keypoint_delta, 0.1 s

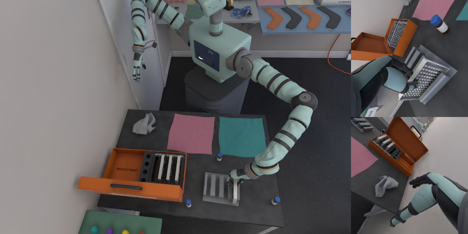R -248 736 847, 0 100 0, -32 0 -95, 81, tips 13 -10 103, 18 89 104, 3 90 105. L 196 924 292, 1 96 -26, 99 -5 -16, 9, tips 13 -29 104, 18 -50 105, 4 -51 105. Base. Camera 1010, -6 80 59, 100 8 0

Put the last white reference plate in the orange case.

R500500500500500500500500500t500500500i500500500 L500496500491501501508501498t502480492i499512496m500507497 B500500500
